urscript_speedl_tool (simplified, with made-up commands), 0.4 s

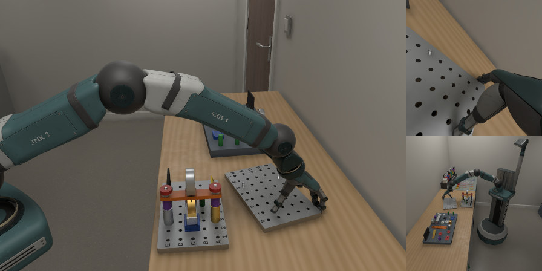R 233 570 663, -17 98 -4, 96 18 21, 96, tips 15 -12 123, 24 116 120, 6 118 123. Base. Camera 596, -1 46 89, 100 2 0

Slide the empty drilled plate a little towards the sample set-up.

speedl(in_tool([-0.015, -0.034, 0.008, 0.01, 0.02, 0.03]), a=5)
rq_move(0)
set_thumb([0.000, 0.000, 0.000])
set_index([-0.005, -0.023, 0.005])
set_middle([-0.003, -0.021, 0.002])
set_base([0.000, 0.000, 0.000])
